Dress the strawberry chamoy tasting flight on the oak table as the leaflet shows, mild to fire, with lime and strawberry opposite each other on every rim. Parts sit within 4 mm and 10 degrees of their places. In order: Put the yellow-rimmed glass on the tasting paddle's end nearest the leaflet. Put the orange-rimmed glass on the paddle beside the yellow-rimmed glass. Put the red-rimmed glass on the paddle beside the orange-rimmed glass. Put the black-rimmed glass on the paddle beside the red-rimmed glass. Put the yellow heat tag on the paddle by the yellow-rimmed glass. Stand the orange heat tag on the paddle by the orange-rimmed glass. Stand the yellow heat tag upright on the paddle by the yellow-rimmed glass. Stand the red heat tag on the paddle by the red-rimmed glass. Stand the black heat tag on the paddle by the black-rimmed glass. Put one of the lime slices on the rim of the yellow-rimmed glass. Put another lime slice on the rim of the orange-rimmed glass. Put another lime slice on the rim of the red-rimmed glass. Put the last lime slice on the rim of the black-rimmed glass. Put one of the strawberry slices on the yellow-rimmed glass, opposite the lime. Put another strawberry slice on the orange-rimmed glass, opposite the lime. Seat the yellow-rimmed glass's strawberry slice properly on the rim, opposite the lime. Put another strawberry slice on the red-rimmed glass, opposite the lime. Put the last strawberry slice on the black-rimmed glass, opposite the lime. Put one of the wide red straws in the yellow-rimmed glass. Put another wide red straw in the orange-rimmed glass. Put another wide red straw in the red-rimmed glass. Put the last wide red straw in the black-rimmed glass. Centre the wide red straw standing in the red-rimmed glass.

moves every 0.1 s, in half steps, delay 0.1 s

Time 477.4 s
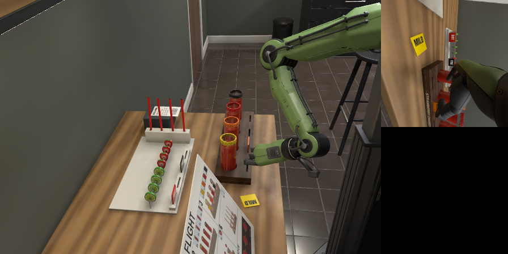C533 R545679466488562578402506480033t516514609i516580610m506544574r490540566e557600486

R502500501 B500500550
B500500539
R500500503 B500500527
B500500514
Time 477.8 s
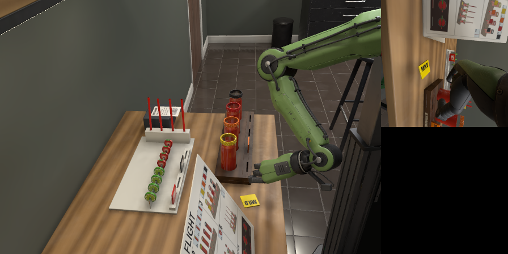C533 R545679451478562575405506468033t516514609i516580610m506544574r490540566e554600476

R500500503
R500500503
hold
hold
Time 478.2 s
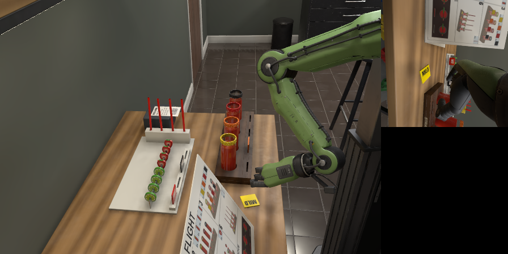C533 R545679449477562575406506466033t516514609i516580610m506544574r490540566e554600473

hold
hold
B500500494
B500500487
B500500485
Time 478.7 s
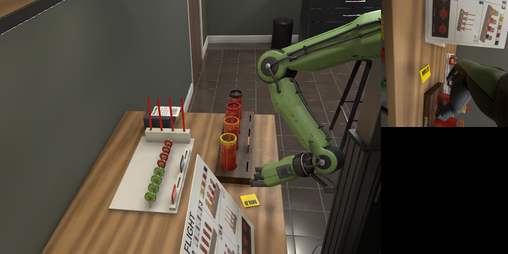C533 R545679450477562575406506467033t516514609i516580610m506544574r490540566e554600475

hold
hold
hold
R488516490502506504500 B500500500
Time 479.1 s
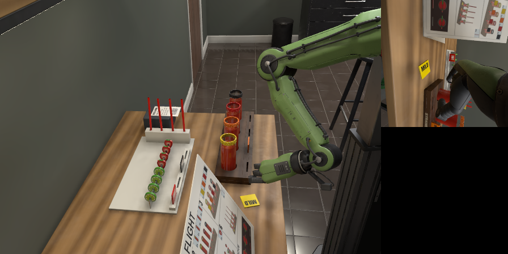C533 R545679453479562575405506469033t516514609i516580610m506544574r490540566e555600476

R471534482503512505500
R456552472504518508500
R450558467504520508500
R459558471498518506500
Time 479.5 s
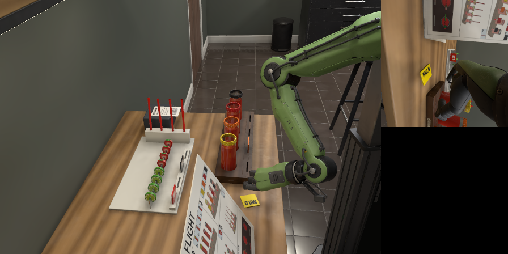C533 R540685449483560578403503476033t516514609i516580610m506544574r490540566e558607473

R474552481490512502500
R488540493486504499500
R496526499486500499500
R500512500490500500500
